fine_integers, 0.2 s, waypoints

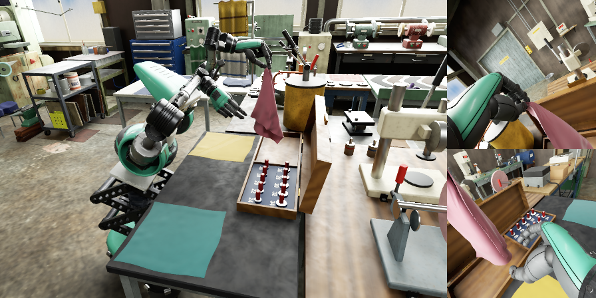R 517 -71 203, 71 19 -67, 26 -96 0, 50, tips 15 14 124, 23 80 125, 6 79 125, -10 40 66, -21 39 60. L 610 -54 377, 57 9 -82, -81 -12 -57, 0, tips 15 -46 123, 24 -53 126, 5 -50 124, -10 -43 56, -22 -42 51. Base. Camera 633 -1125 606, -16 87 -47, 99 16 -3
51701,-7089,20280,-27549,-3717,-12200,5031,1527,1423,12416,2338,7962,12520,626,7946,12550,-967,4036,6633,-2118,3927,5959,60964,-5438,37730,-19933,17121,-5399,0,1477,-4568,12251,2445,-5324,12610,498,-5029,12446,-1018,-4340,5565,-2188,-4186,5060,0,0,0

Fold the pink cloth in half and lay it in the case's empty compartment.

51701,-7091,20270,-27549,-3728,-12197,5000,1543,1417,12413,2334,7968,12517,619,7907,12561,-970,4037,6637,-2056,3930,5922,60961,-5435,37740,-19937,17113,-5400,0,1646,-5747,11736,2111,-4213,12174,508,-4435,12144,-1022,-4295,5571,-2138,-4156,5083,-2,-2,3
